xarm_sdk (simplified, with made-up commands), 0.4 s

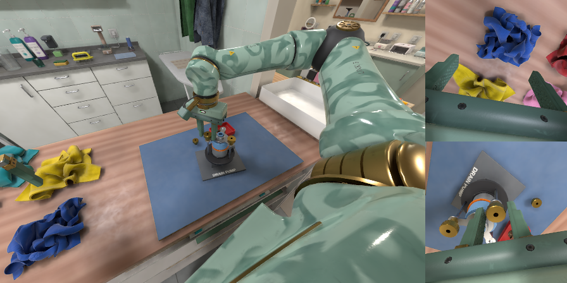R 417 -263 181, 0 -1 -100, 89 45 0, 35. L 525 222 206, 0 0 -100, 0 100 0, 110. Base. Head -40 46. Camera 134 -51 509, 54 -44 -72, -64 -77 0
right.set_servo_cartesian([416.6, -263.3, 181.0, -179.8, 0.4, 116.8])
right.set_gripper_position(267)
left.set_servo_cartesian([525.3, 222.2, 206.2, -180.0, 0.0, -179.9])
left.set_gripper_position(850)
base.move(0.0, 0.0, 0.0)
head.move(-39.6, 45.8)

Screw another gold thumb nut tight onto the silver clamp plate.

right.set_servo_cartesian([416.3, -263.4, 179.9, -179.8, -0.1, 143.2])
right.set_gripper_position(0)
left.set_servo_cartesian([525.2, 222.1, 206.3, -180.0, 0.0, -179.9])
